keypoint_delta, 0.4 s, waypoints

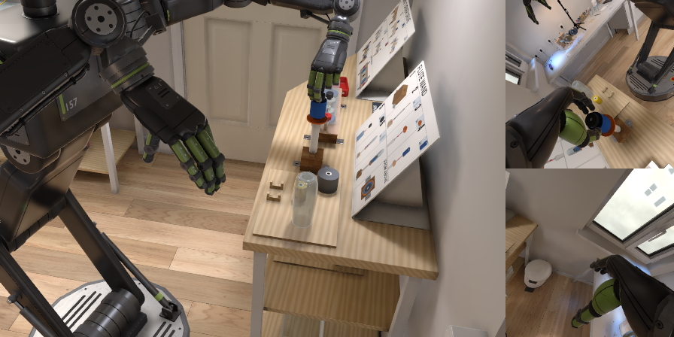R -90 420 579, 0 100 0, 91 0 -42, 96, tips 15 -12 123, 21 106 124, 4 106 125, -13 107 122, -28 104 102. L 191 588 1157, 0 100 1, 44 -1 90, 36, tips 17 -21 124, 24 -72 125, 5 -73 126, -10 -41 59, -21 -40 53. Base. Camera 1623, 2 59 81, 100 -3 0

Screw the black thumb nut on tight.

R499499501501501500501501500 L498500499453501505548500493t499501500i500498500m501500500r500502505l500501504 B500500500
